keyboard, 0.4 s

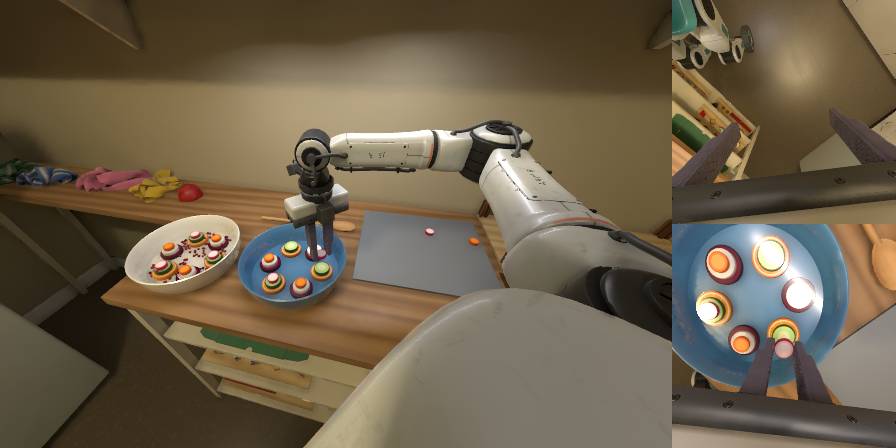R -38 400 401, 1 100 1, 86 -1 52, 27. L -487 103 -221, 0 100 0, -73 0 -68, 128. Base. Head -43 38. Camera 1338, 0 61 79, 100 0 0

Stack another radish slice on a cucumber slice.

R> a1 f7 e1 x1
